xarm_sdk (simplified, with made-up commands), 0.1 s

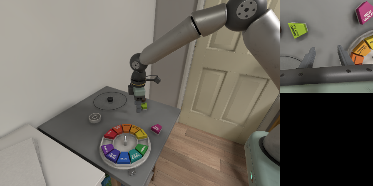R 624 31 892, 1 0 -100, -61 79 0, 54. Base. Camera 353 525 1302, 40 -76 -51, -88 -48 3
arm.set_servo_cartesian([623.8, 30.5, 892.0, -179.9, 0.3, -142.1])
arm.set_gripper_position(419)
base.move(0.0, 0.0, 0.0)

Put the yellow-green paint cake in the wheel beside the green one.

arm.set_servo_cartesian([628.2, -18.6, 885.0, -179.9, 0.3, -138.6])
base.move(-0.2, 0.0, 0.0)
